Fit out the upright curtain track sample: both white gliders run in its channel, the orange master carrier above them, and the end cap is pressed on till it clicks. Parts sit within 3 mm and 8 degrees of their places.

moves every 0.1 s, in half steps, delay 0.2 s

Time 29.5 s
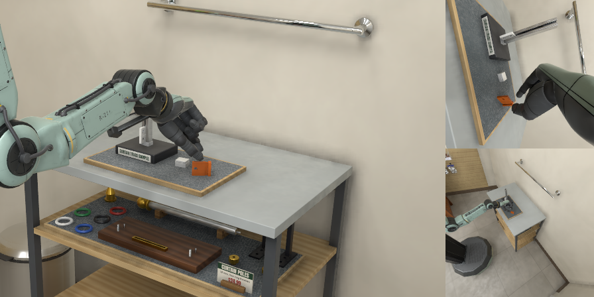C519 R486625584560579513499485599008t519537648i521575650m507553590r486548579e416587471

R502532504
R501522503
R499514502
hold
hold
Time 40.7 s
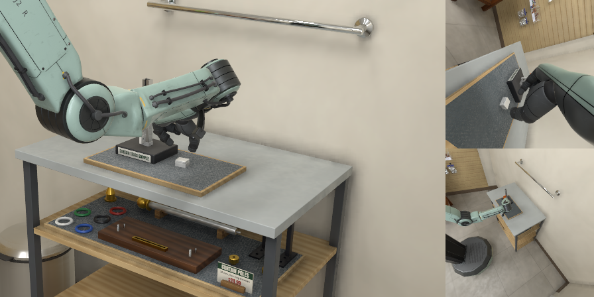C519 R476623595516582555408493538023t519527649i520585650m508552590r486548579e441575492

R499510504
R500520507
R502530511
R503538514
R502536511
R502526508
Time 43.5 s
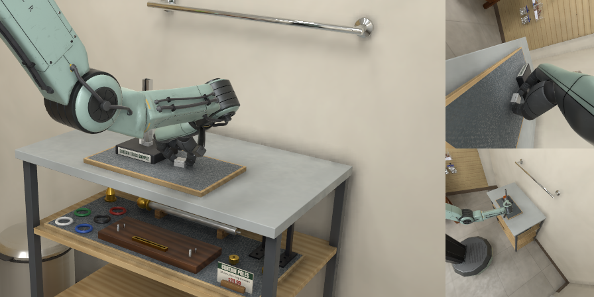C519 R477634599516582555408493538009t519537648i521578650m508553584r486548574e443572495

R502498501
R500494500m500500497r500501497
R497480501499500497500
R490462501501500496500m500501497r500501498
R480442501502502497500
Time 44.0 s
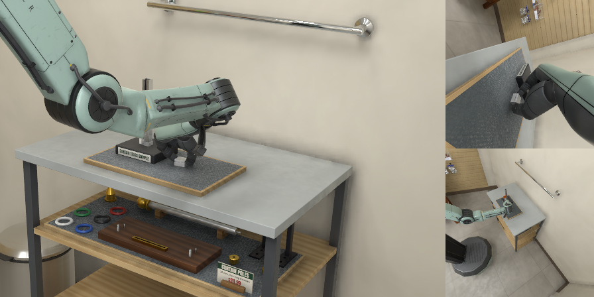C519 R477633599516582555408493538009t519537649i520578650m508553578r486550569e442572495

R467424502503504495500t502511497i502489497m500501499r500502499
R459412504503504492500t502514496i502486496
R449408505502506489500t502517495i502484495
R441404509502508489500t502520494i503481494
R437404516505508489500t503522493i504479493
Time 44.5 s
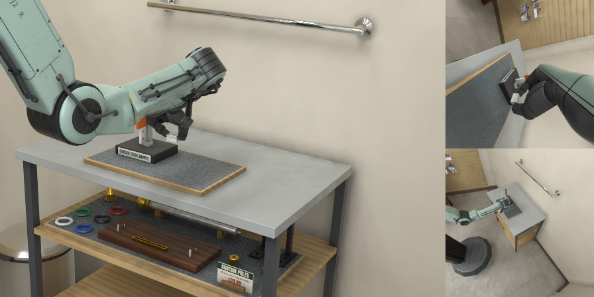C519 R469614600523580556409498541009t519537649i521578650m508554576r486552567e434577491

R437408523506508487500
R443416532506508487500
R454430541505508489500t502516495i502484495
R470452545504508491500t501509498i500490498m500500499
R484470540503504492500i500491498
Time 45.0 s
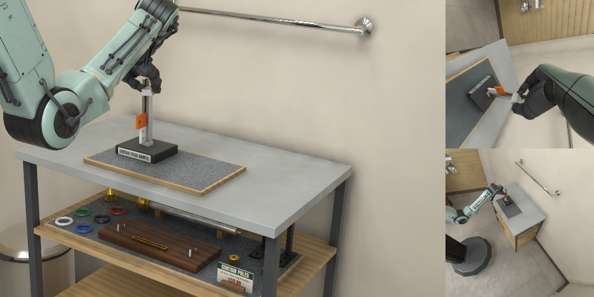C519 R454589606537574557413507548009t519538648i522578650m508554576r486552567e426578494

R494486527502502497500
R502496516
hold
R502500501
R500500500501500498500
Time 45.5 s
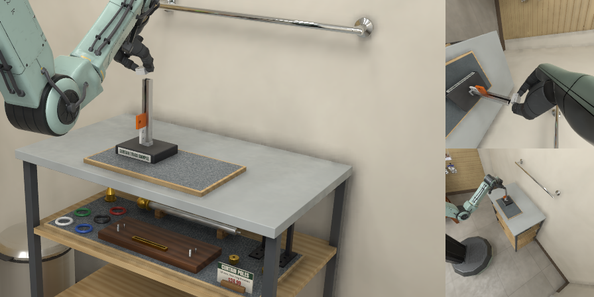C519 R451583614542571556415510551010t519537649i520578650m508554575r486552567e426575499

hold
hold
R502506504503500502500
R506512509504500505500
R507512507
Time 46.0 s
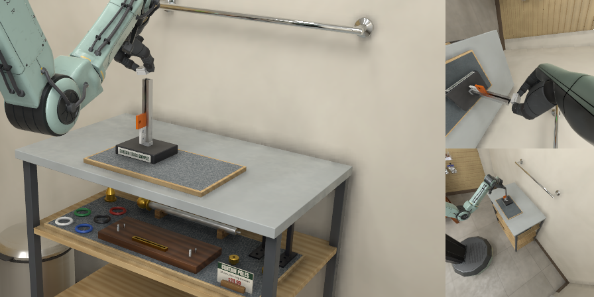C519 R451583615543570557415510551010t519537649i520578650m508554575r486552567e426576499

R504508505
R501506503
R498504499
R498506499
R500506500
